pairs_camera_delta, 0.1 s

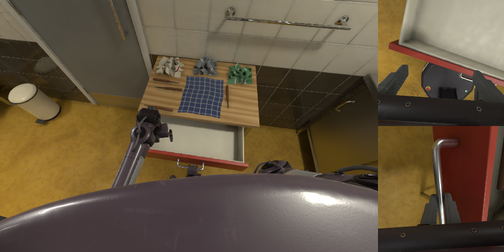R 21 231 852, 8 -20 98, 11 -97 -21, 12. L -146 69 755, 0 48 88, 99 -10 5, 110. Base. Camera 902, 0 -47 -88

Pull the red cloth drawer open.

R: position x=+2 y=+6 z=-5 rotation rx=+0.0 ry=+0.1 rz=+0.0 grip=-12 | L: position x=+0 y=+0 z=+0 rotation rx=+0.1 ry=+0.0 rz=+0.0
